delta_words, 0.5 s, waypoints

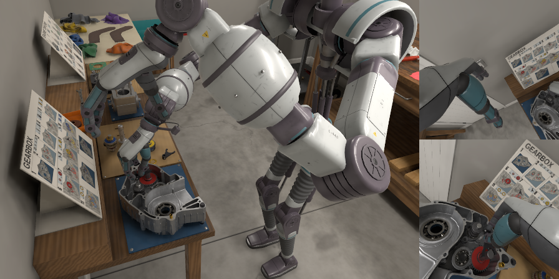R -231 768 789, -2 100 -3, -81 -3 -59, 1, tips 22 43 153, 24 74 154, 9 55 79. L -156 375 548, 0 100 0, 94 0 35, 119, tips 22 14 152, 30 -130 154, 6 -130 154. Base. Camera 895, 2 61 79, 100 -3 0

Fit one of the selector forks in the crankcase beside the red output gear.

R down 12 close 1t502516495i503484494m500500500 B500500500
